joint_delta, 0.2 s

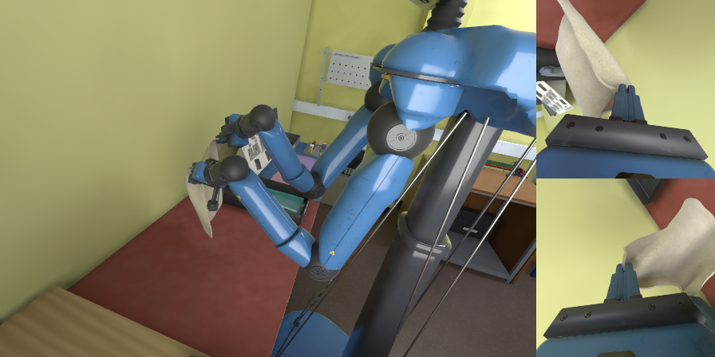R joints -40 27 116 -53 -105 -43, 561 -35 391, 73 -40 -56, -39 43 -82, 3. L joints -3 4 126 23 -76 -52, 577 106 297, 75 -41 -52, 65 61 46, 3. Torso joints 728. Base. Camera 183 761 704, 21 -87 -45, -94 -30 14

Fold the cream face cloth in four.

R524454569564503428497 L481514543440412462497 B500500500
